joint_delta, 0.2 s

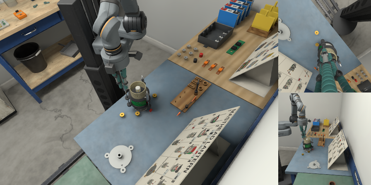R joints 13 73 15 103 -20 73 14, 237 -364 1048, 0 0 -100, -87 50 0, 12. Torso joints 775. Base. Camera 512 -845 1667, -25 57 -78, 96 25 -12

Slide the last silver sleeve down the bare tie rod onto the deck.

R496504507507506482506488 B500500500
